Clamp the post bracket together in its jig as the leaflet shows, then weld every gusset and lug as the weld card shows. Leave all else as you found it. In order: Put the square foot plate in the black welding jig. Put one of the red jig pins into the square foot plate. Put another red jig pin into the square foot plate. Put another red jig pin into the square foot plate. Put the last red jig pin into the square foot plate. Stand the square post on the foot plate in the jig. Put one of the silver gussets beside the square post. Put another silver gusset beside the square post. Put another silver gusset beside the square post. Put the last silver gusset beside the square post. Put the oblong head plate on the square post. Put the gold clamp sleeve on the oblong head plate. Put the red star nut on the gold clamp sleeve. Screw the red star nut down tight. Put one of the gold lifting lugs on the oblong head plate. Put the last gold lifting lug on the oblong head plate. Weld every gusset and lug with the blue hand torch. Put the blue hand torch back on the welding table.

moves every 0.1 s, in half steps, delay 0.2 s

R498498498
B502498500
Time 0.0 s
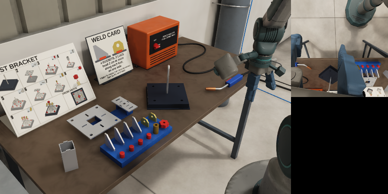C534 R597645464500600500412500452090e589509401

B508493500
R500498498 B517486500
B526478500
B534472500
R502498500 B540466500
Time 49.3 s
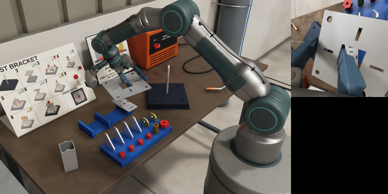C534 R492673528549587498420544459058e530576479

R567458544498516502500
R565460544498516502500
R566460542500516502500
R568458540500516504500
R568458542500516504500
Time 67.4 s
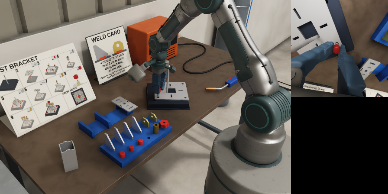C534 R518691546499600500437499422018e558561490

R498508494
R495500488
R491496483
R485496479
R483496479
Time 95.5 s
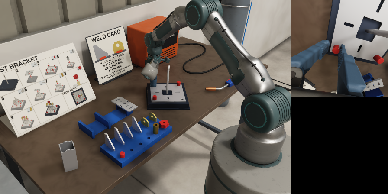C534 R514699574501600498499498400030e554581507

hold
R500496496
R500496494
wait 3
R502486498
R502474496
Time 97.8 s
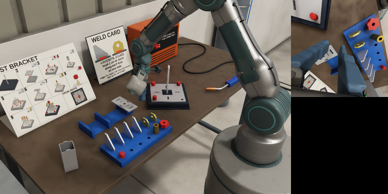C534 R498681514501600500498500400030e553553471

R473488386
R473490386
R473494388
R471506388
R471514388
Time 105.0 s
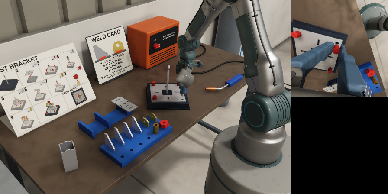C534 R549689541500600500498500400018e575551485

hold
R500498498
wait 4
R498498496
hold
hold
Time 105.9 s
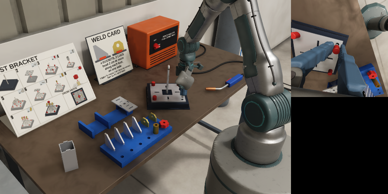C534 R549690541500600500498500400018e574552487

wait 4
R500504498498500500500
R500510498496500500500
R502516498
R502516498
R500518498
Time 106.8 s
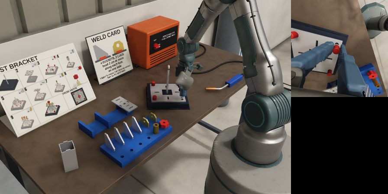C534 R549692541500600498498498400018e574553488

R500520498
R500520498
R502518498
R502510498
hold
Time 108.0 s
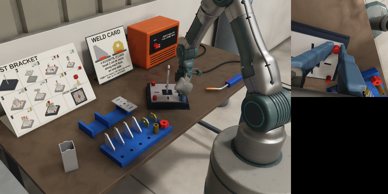C534 R549699541501600498498498400018e572556492

hold
hold
R500498498
R500498494
hold
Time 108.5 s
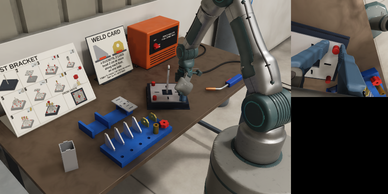C534 R549699541501600498498498400030e572557492

hold
hold
R500486498
R498474496
R491460489500498500500
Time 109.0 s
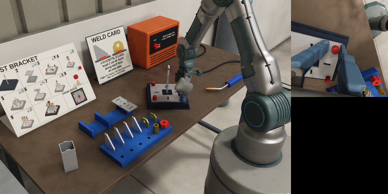C534 R549699541501600498498498400030e572556492

R479454479
R458456459500496500500
R441466442500494500530
R426478429500492500500
R418484425500490500500
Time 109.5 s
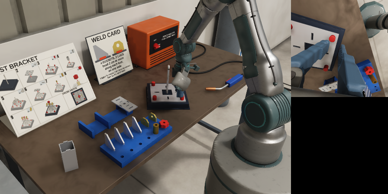C534 R543689535501600498501498400030e572551485

R415488421500490500500
R415486421500490502500
R417486421500490502500
R417486421498492502500
R415488421498492502500
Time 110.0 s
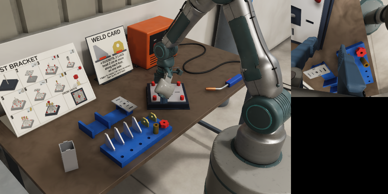C534 R522685515501600499509499400060e563548473

R414488423500490502500
R417488421500490502500
R417488421498490502500
R417488421498490502500
R416486423498490502500
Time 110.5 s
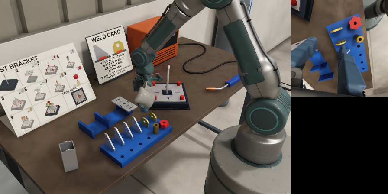C534 R499683495502600500517500401060e554548462

R416486423500492504500
R416488423500492504500
R417488421498490502500
R417486421498490502500
R416486423500490502500
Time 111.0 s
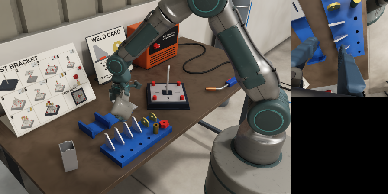C534 R480680477501600500524500403060e545551453

R416486423500490502500
R416488423498492502500
R417488421498492502500
R417486421500490502500
R418488423500490502500
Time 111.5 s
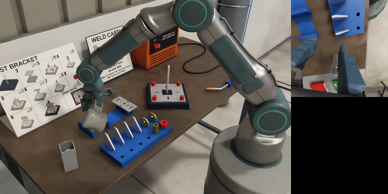C534 R455677455501600500533500406060e534558444

R430494434500492502500
R441502444500494502500
R462512464
R479522479498496502500
R494520494
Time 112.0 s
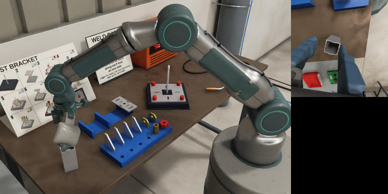C534 R436676438501600501540500408060e522569435

R500514498500500502500
hold
R504500498
hold
hold
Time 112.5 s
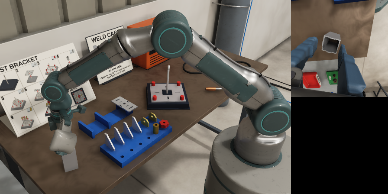C534 R434681436500600500540500409060e519572434

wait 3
R504496500
hold
R504496500
hold
hold
R500508498
R498522498
R498534498
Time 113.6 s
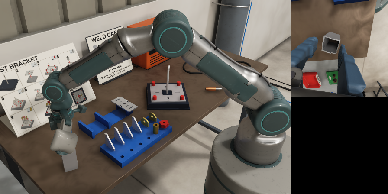C534 R435681436500600500540500409060e519572434

R500534500
R502526502
R502514504
hold
R504500500
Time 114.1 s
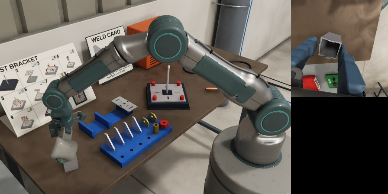C534 R434688436500600500540500409060e516576434

R504498500500500500460
R502498500500500500460
R502496500500500500460
R502496498500500500490
R502496498500500502490
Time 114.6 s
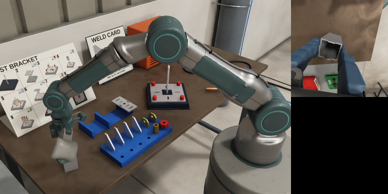C534 R434689437500600500540500409050e516577434

R502498498500500502490
hold
hold
hold
hold
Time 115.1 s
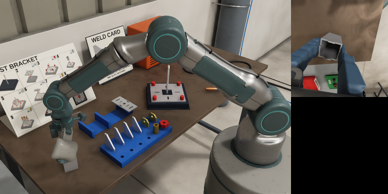C534 R434689437500600500540500409050e516577434

R502488500
R504476500
R510456509
R519440519
R534428538500504500500
R549430553500506500500
R558434566502506500500
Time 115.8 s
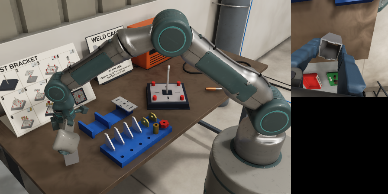C534 R436681439500600500540500408050e519572435

R564438572502506500500
R566440576502508498500
R566442576500508498500
R565446578502508500500
R567450578502508500500
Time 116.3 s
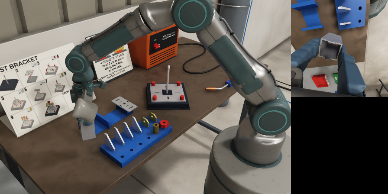C534 R449667455500600500535500406050e533558443

R571454580502508498500
R571460582502508498500
R573464583502508500500
R573464583502508500500
R573462583502508500500
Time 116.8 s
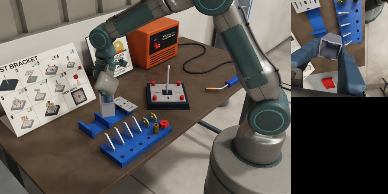C534 R467656476500600500528500404050e548549450

R571464584502508498500
R571464584502508498500
R571464584502508498500
R573464583502508500500
R573464585502508500500
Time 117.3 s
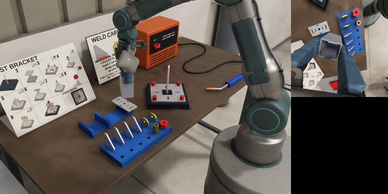C534 R486647500500600500521500402050e560543455

R573464585502508500500
R571466584502508498500
R571472584502508498500
R573478587502508500500
R575484587502510500500
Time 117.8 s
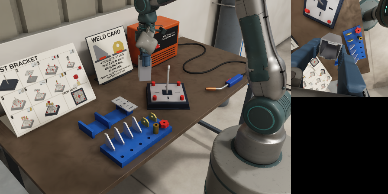C534 R503640519499600499514500401050e569541460

R577488587502510498500
R575492587502508498500
R571498584502508500500
R560514570502508500500
R547532553
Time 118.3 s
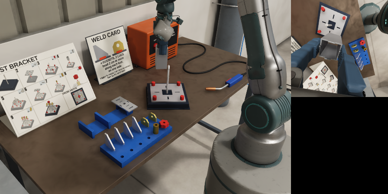C534 R522637542500600499506499400050e574542468

R528556532502502498500
R515576515
R506590504
R502594498
R500592496
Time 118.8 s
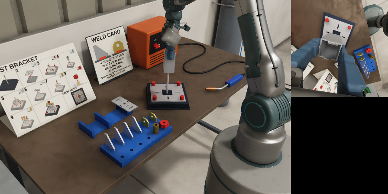C534 R532649554500600499502499400050e575546478

R500586496
R500570498
R500552498
R500530498
R502516498
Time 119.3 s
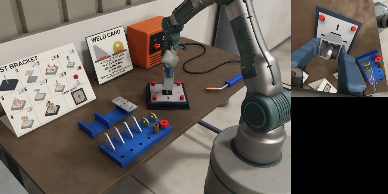C534 R532673554500600499503499400050e570553486

hold
R502498498
hold
hold
R500494498
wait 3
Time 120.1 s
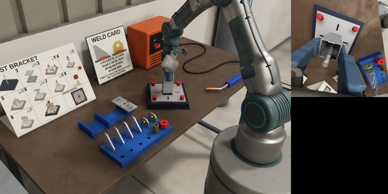C534 R532678554500600499502499400050e569555488

hold
R500496498
hold
R500496496502500500500
R500494498
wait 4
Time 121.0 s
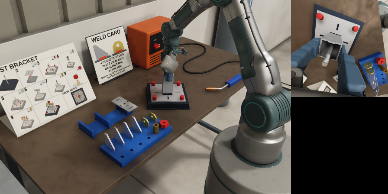C534 R532678554500600500503500400050e568555488

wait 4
R502498496502502500500
R502504494
R500508496
R500508498500500500500
R500506500
R502504498
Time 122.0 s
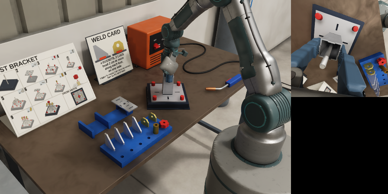C534 R532680554500600500502500400050e568555488

R502500498
hold
hold
R500498498500500500510
R500498498500500500509
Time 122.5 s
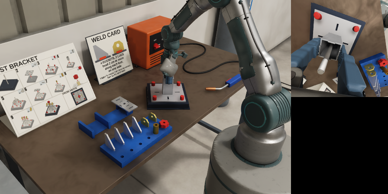C534 R532682554500600500502500400050e568556489

hold
hold
hold
R502498494
hold
hold
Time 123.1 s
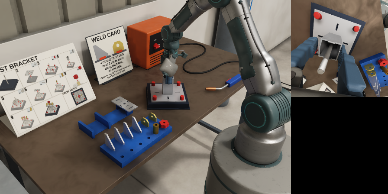C534 R532682554500600500502500400059e568556490

hold
R500488498
R500474498
R500454498
R502440496
R500426496500502500500
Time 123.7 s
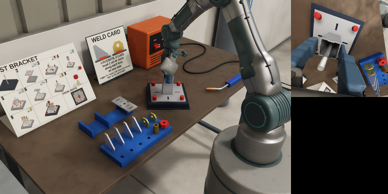C534 R532680553500600500502500400059e568555488

R496422492
R487430477500508500500
R476446459500514502460
R464472434500520502460
R455494417500526504460
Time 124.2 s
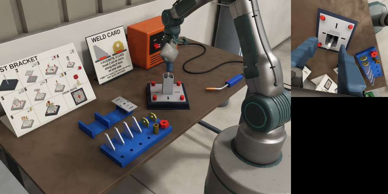C534 R531662551500600500499500400059e572549480

R449514409500528504466
R449524409500530504500
R449530407500530504500
R449530407500530506500
R449528407500530506500
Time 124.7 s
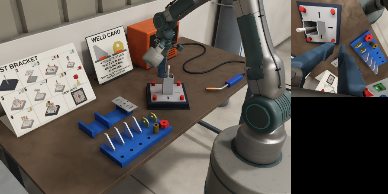C534 R519662531498600501476501403015e570544469

R449530407500530506500
R449530407502530504500
R451530407502530504500
R451534411502528506500
R455542417500526506500
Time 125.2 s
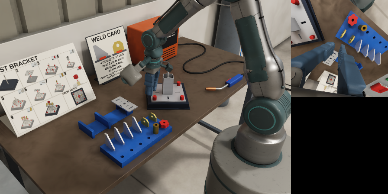C534 R506670507495600504450501413015e565543460

R462550430500522504500
R471552444500518504500
R484548465500512502500
R493540482500506502500
R498528494
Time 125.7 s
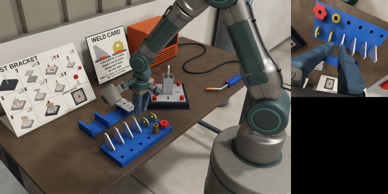C534 R495681489494600507433501426015e554546455

R502516498
hold
R502500498
hold
hold
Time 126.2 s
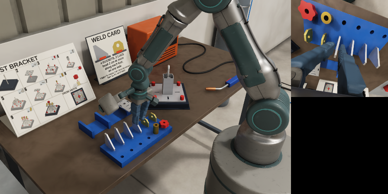C534 R493689485493600507430500428015e549549456

R502496500
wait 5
R504498500
hold
hold
hold
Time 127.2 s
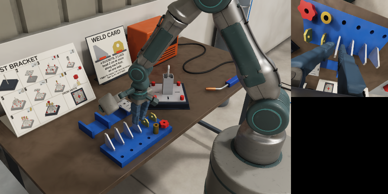C534 R493689486493600507430500428015e549549456

R502512500
R502528502
R504542502
R504544502
R506536500
R506524502
